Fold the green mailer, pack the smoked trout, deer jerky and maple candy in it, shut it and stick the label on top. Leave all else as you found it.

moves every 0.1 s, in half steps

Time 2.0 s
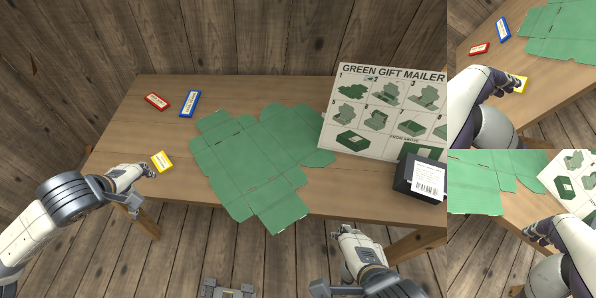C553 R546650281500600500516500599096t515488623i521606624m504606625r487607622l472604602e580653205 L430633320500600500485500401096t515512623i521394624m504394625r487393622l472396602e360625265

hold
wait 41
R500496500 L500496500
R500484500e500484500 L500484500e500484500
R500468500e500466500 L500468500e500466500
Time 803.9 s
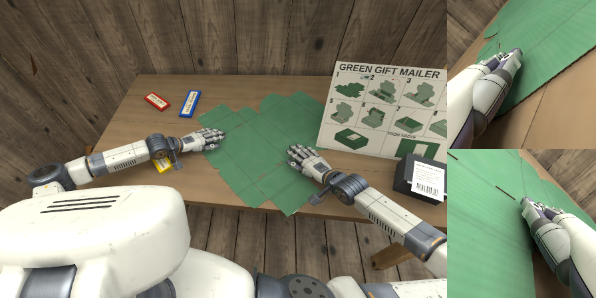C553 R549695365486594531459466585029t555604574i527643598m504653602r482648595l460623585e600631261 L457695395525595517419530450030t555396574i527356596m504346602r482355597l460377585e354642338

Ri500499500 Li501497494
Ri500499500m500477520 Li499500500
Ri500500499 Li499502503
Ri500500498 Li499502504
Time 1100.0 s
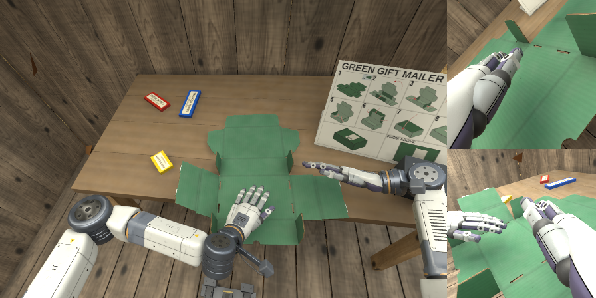C553 R552658323430563467442477578029t555604575i527643596m504654602r482645597l460623585e579639245 L499676314511597522455524414030t556396575i527357597m504347602r482355597l460377585e402636305

R526524493529500473500
R525524494529500473500
R528526494527498472500
R526526493527498472500
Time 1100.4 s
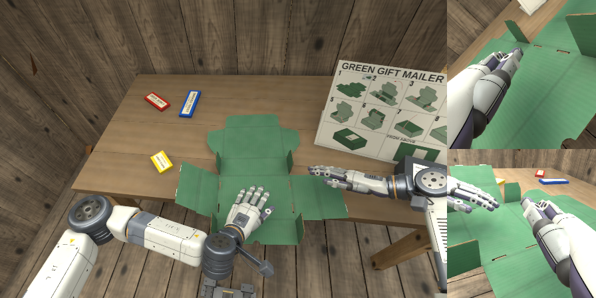C553 R558664323444581481436473573029t555604575i527643596m504654602r482645597l460623585e583638238 L499676314511597522455524414030t556396575i527357597m504347602r482355597l460377585e402636305

R525526494529498473500 L498502499500498500500
R524526492529500473500 L494514491503486499500
R524528492527500472500 L487528480507472497500
R524532492527498472500 L483540475508464498500
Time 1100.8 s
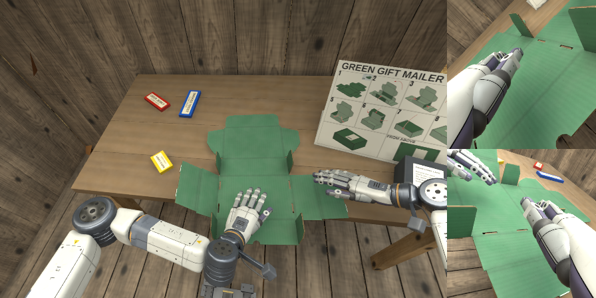C553 R564670322462592498431473567029t555604575i527643596m504654602r482645597l460623585e586638230 L498679312510596525464526410030t556396575i527357597m504347602r482355597l460377585e404638304

R523536493528498475500 L483544478508466498500
R519552493524500477500 L488552485506476499500e526534485
R513566491520504479500 L494560491503486499500e515530488
R501574494512504489500e504508472 L497558498e506526490
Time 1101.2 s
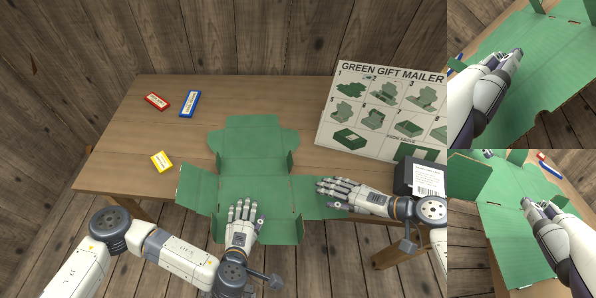C553 R568680321478597514426474562029t555604575i527643596m504654602r482645597l460623585e588639221 L495689309506595530482531407030t556396575i527357597m504347602r482355597l460377585e410646301

R495572497505504496500 L498552499500498500500e501524491
R496566500 L500548500e501522491
R498556499500502500500 L500544500
R500550500 L498536499i500501502m500502503
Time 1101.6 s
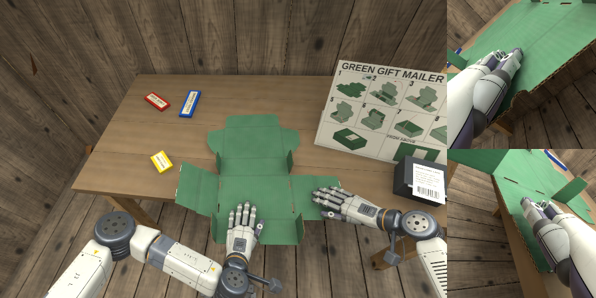C553 R567693320480597517427474563030t555604575i527643596m504654601r482645597l460623585e588642220 L495697309507594533483534407034t556396575i527353592m504342596r482352593l460376584e410650299

R499546502 L497528501i500502503m500503504
R489540498497502498500i500501500 L488524504491504504500m500504506
R478532493493504496500i499496506r500497504 L475522506489506503500t500500501i500505507m500505507r500505506l500502502
R461528487492506495500i500495507r500496505l501500500 L459522510489508503500i500506507m500506508r500505507
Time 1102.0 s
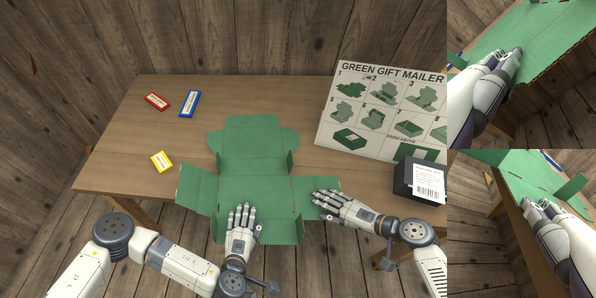C553 R566697320478595522429469564034t555604575i526648591m504659595r482649592l459624584e587644218 L494698309507593535480536409034t557396573i528352591m505341595r483351592l461375583e408650300

R447526483490508494500t501500500 L444522514489510503500i499508509m500507509r499506507l499503503e432490511
R440524479488510493500i501493508m501494507r502495507 L436522516489510503500t500501502i499508510m499508510r499508510e423486511
R441524477488508493500i502493509m502494508r502494507l501499502 L438522516487510501500t498501502i498507508m499508510r499509509l498503503
R451524481488506493500t502499500i502492509m502491511r503492509l501498502 L448522512486508503500i498508509m499509510r498509509l498503503
